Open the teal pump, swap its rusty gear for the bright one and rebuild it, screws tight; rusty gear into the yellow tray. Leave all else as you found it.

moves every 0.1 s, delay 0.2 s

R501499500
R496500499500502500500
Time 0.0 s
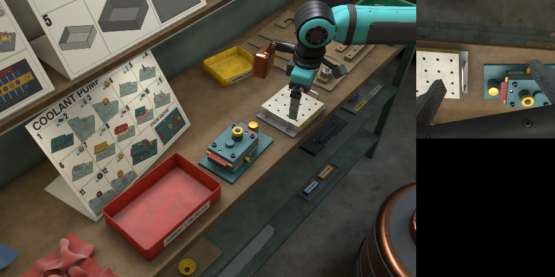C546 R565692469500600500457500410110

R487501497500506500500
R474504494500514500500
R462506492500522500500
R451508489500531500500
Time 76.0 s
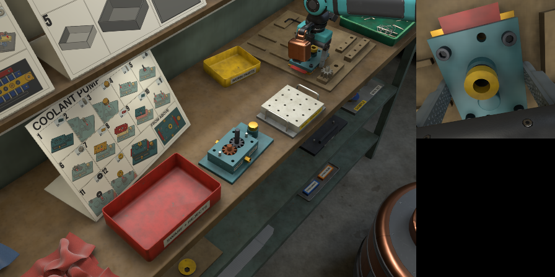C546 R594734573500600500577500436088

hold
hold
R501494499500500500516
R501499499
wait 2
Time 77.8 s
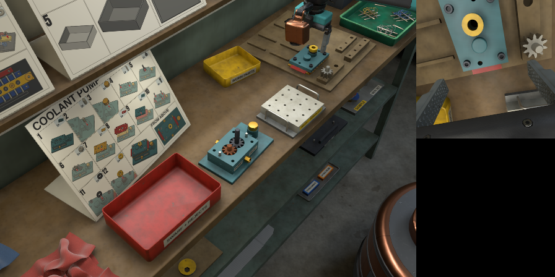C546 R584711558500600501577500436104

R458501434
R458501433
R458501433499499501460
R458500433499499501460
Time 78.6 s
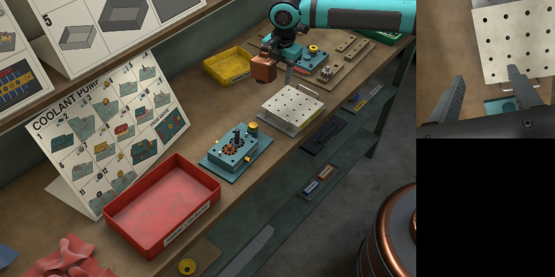C546 R554711512500600501578501437034

R458501435500499501500
R458501435
R458501435
R460500437
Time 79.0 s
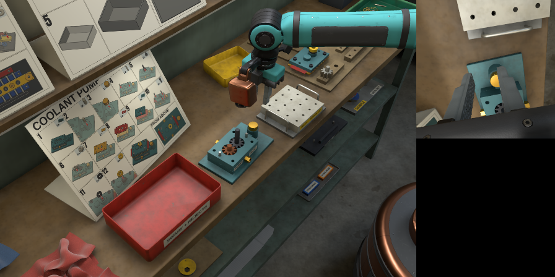C546 R539711488500600501578501438030

R462501440
R468500449
R474500460
R484500475
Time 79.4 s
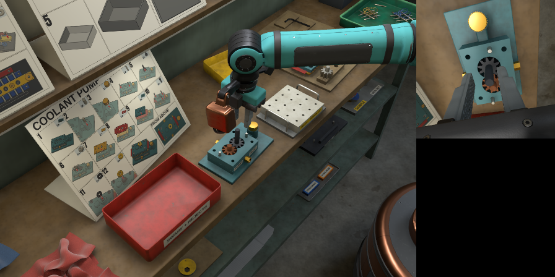C546 R525712467500600502578501438030

R493499488
hold
hold
hold
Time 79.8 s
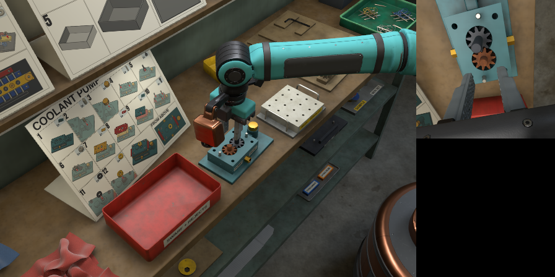C546 R520712460500600501578501438030

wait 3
R501499502
hold
hold
R502498501
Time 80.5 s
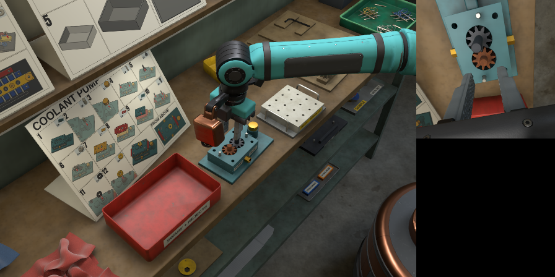C546 R520712461500600501578501438030

hold
hold
R500508501
R500518502
R499528502
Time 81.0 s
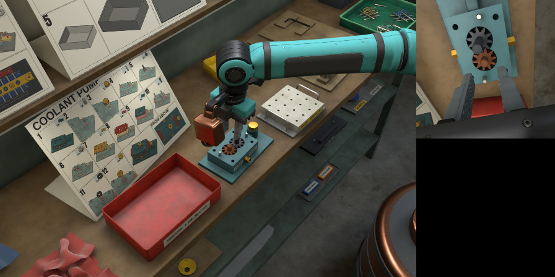C546 R520712461500600501578501438030

R500531501
R501528501
R502522500
R502512501
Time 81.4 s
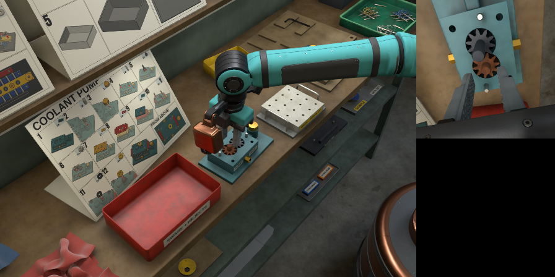C546 R520722461500600501578501438030

hold
hold
hold
R501498500500499500470
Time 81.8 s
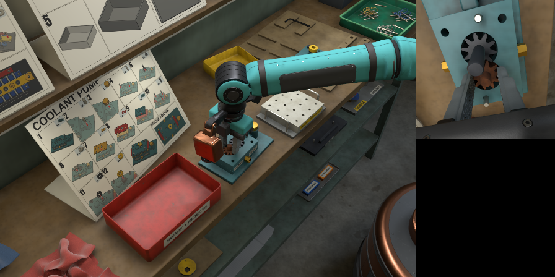C546 R520727461500600501578501438030

hold
hold
hold
hold
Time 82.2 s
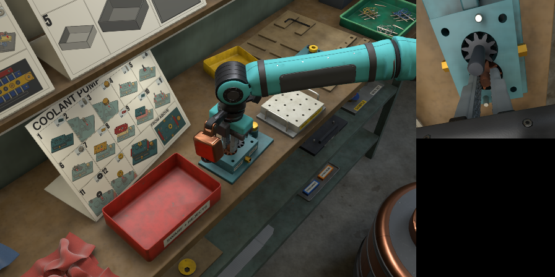C546 R520727461500600501579501438013

hold
R501488500
R501476500
R501460501
R502451501
R502448501
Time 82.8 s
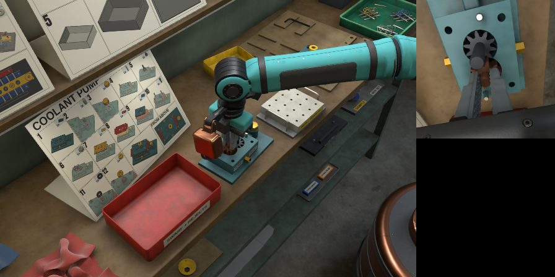C546 R520721461500600501579501439013

R502452502
R502463510
R503474520501500501500
R506485536503501504500
